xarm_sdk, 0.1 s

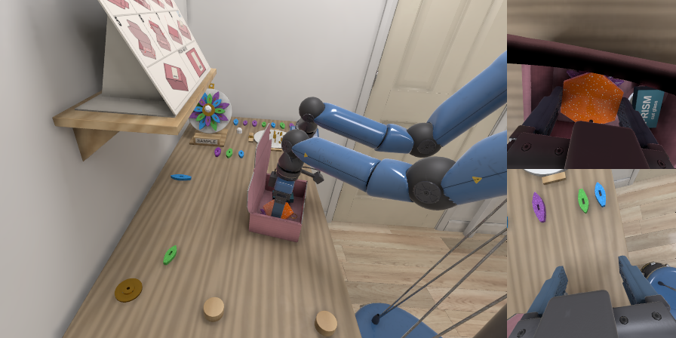R 604 -262 117, 14 -41 -90, -95 -32 0, 78. L 596 -15 48, 8 1 -100, 12 -99 0, 82. Base. Camera 472 617 576, 27 -80 -53, -93 -36 7
right.set_servo_cartesian([603.7, -261.8, 116.9, 179.8, -25.9, -71.1])
right.set_gripper_position(706)
left.set_servo_cartesian([596.3, -15.3, 48.4, -179.8, -4.9, 7.0])
left.set_gripper_position(746)
base.move(0.0, 0.0, 0.0)

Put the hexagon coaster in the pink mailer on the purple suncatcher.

left.set_servo_cartesian([596.5, -14.0, 28.6, -179.9, -5.1, 6.9])
left.set_gripper_position(711)
